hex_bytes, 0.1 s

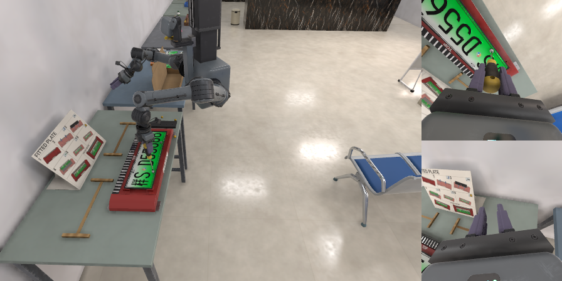R -647 774 1443, -79 53 -32, -38 0 93, 26. L -317 848 910, -1 100 0, 65 0 -76, 31. Base. Camera 1100, 1 66 76, 100 -1 0

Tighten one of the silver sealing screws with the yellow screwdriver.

800800800800800800B99800800800800800800C4B800800800
